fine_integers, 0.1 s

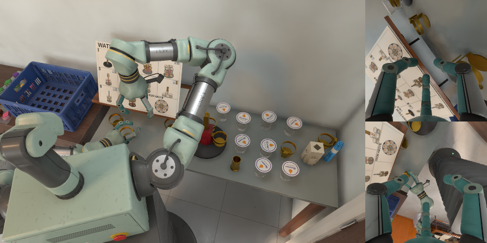R 335 -171 1179, -1 0 -100, -88 47 1, 82, tips 0 -49 147, 42 24 147, -43 24 147. L 452 -94 899, 58 -72 -37, -24 29 -93, 38, tips 0 26 147, 24 -14 147, -23 -14 147. Base. Camera -241 -244 1859, 57 -7 -82, -22 -97 -7
33520,-17081,117866,16213,-26849,-57,8172,0,-4896,14688,4188,2448,14682,-4257,2450,14687,45185,-9361,89856,-7812,21996,-14910,3816,0,2649,14675,2407,-1366,14653,-2345,-1352,14676,0,0,0

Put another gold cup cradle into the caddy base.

33504,-17115,117850,16219,-26853,-61,8238,0,-4936,14703,4212,2471,14684,-4287,2462,14689,44815,-16712,86062,-6706,23097,-15013,3401,0,2349,14575,2207,-1266,14553,-2045,-1152,14576,-1,0,1
